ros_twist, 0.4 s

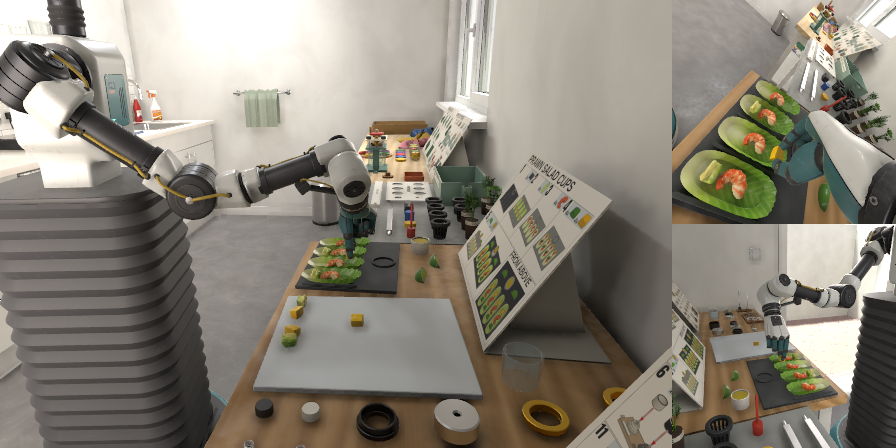R 584 -56 58, 0 0 -100, 19 98 0, 7, tips 15 31 124, 16 60 125, 7 45 63, -10 42 56, -22 42 51. Base. Camera 550 -981 434, 0 95 -32, 100 -1 -2

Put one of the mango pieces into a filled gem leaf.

twist: {linear: {x: 0.001, y: 0.017, z: -0.053}, angular: {x: 0.00, y: 0.00, z: 0.04}}
gripper: {position: 0.000}
thumb: {thumb_x: 0.000, thumb_y: 0.000, thumb_z: 0.000}
index: {index_x: -0.001, index_y: 0.003, index_z: 0.001}
middle: {middle_x: 0.000, middle_y: 0.000, middle_z: 0.000}
ring: {ring_x: 0.001, ring_y: 0.004, ring_z: -0.004}
little: {little_x: 0.000, little_y: 0.000, little_z: 0.000}
cmd_vel: {linear: {x: 0.000, y: 0.000}, angular: {z: 0.000}}
